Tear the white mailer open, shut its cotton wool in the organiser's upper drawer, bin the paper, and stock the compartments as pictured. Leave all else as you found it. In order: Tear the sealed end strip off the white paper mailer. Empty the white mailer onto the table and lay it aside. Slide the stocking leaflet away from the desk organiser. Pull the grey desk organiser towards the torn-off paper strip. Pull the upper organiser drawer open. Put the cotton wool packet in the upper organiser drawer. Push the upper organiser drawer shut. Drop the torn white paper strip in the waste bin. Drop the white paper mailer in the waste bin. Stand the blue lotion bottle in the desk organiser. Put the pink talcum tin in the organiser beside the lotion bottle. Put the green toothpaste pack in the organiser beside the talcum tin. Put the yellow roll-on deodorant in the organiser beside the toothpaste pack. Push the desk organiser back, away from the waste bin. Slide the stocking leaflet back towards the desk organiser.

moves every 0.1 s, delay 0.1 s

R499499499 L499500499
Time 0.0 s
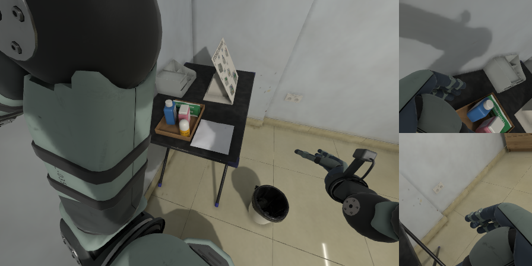C548 R578591310466534587591536521081t513490603i518589604m503590605r489590602e601528218 L445560346568535565573456448081t513510603i518411604m503411605r489410602e482507278 E535548

B501499500
B504495500
L500499499 B508490500
B512485500
R503501499 B515480500
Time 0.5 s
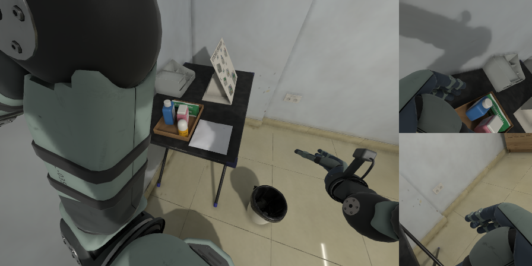C548 R578591310466535587591536521081t513490603i518589604m503590605r489590602e601528218 L445561347568535565573456448081t513510603i518411604m503411605r489410602e482507278 E535548

B519476500
L501499498 B522472500
B526467500
B529463500
B532460500
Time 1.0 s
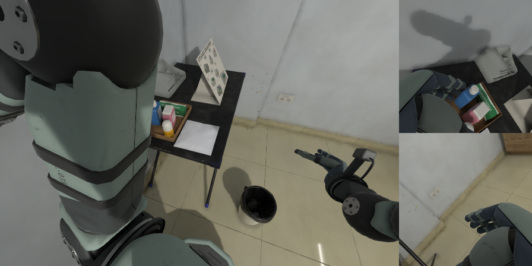C548 R579591310466535587591536521081t513490603i518589604m503590605r489590602e600528218 L445561347568535565573456448081t513510603i518411604m503411605r489410602e481507278 E535548

B534457500
B536453500
B538450500
B541448500
B542447500
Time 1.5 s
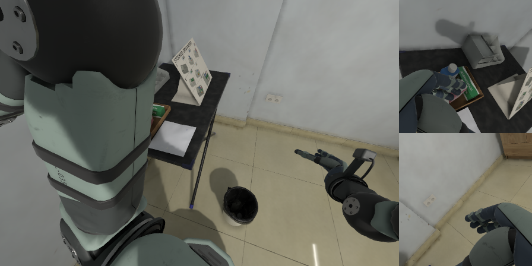C548 R578591310466534587591536521081t513490603i518589604m503590605r489590602e598528218 L445561346568535565573456448081t513510603i518411604m503411605r489410602e479507278 E535548

B543445500
B544443500
B545443500
B545443500
B545443500
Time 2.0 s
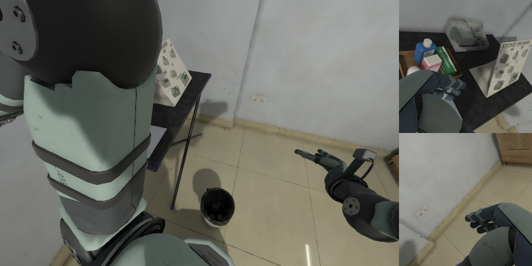C548 R578591310466534587591537521081t513490603i518589604m503590605r489590602e597528218 L445560346568535565573456448081t513510603i518411604m503411605r489410602e478507278 E535548

B545443500
B544444499
B543445499
B541447500
B539450501
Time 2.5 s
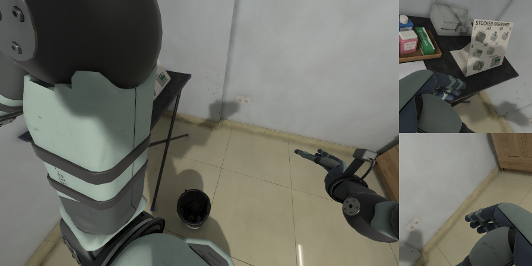C548 R578591310466534587591537521081t513490603i518589604m503590605r489590602e597528218 L445560346567535565573456448081t513510603i518411604m503411605r489410602e478507277 E535548

B537452500
B536455500
B533458500
B530462500
B527465500
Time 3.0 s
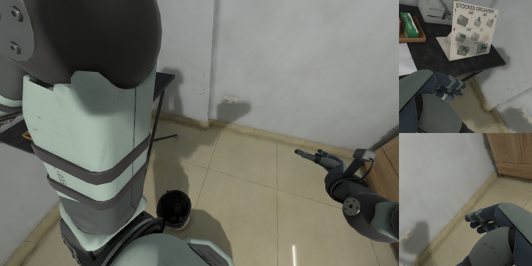C548 R578591310466534587591537521081t513490603i518589604m503590605r489590602e598528218 L445560346567535565573456448081t513510603i518411604m503411605r489410602e479507277 E535548

B524470500
B520474500
B517479500
B514483500
B510488500
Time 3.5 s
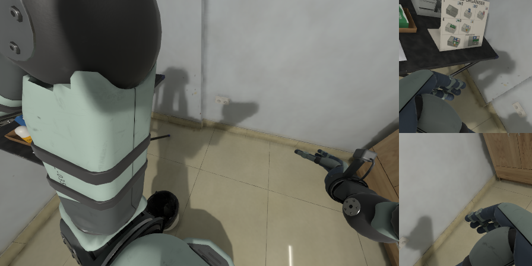C548 R578591310466534587591537521081t513490603i518589604m503590605r489590602e600528218 L445560346567535565573456448081t513510603i518411604m503411605r489410602e481507278 E535548

B505492500
hold
hold
hold
hold
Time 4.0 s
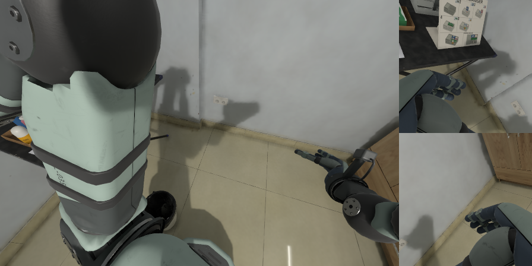C548 R578591310466534587591536521081t513490603i518589604m503590605r489590602e601528218 L445560346567535565573456448081t513510603i518411604m503411605r489410602e482507278 E535548

hold
hold
hold
hold
hold
